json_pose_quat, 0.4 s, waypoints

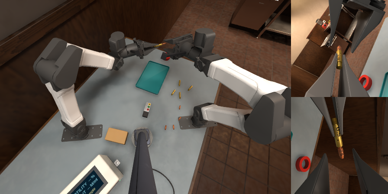R 394 -154 224, 88 38 -30, 29 8 95, 41. L 392 -109 224, 28 -96 -1, -42 -12 -90, 9. Camera -96 -6 626, 47 -5 -88, -10 -99 0
{"right": {"position": [0.394, -0.154, 0.224], "rotation": [0.316, 0.453, 0.665, 0.502], "gripper": 0.041}, "left": {"position": [0.392, -0.109, 0.224], "rotation": [0.059, 0.255, -0.662, 0.702], "gripper": 0.009}}

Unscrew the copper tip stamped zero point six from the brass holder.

{"right": {"position": [0.394, -0.154, 0.220], "rotation": [0.303, 0.461, 0.678, 0.486], "gripper": 0.044}, "left": {"position": [0.390, -0.111, 0.212], "rotation": [-0.033, 0.168, -0.701, 0.692], "gripper": 0.000}}
